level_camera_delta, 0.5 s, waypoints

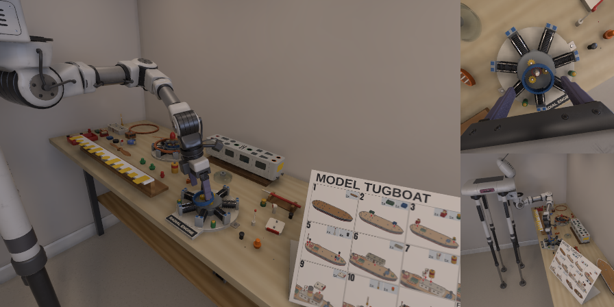R -63 411 611, 21 98 3, 54 -9 -84, 92. Base. Camera 501, 3 41 91, 100 -8 0

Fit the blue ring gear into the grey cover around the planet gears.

R509529499502500499500 B500500500
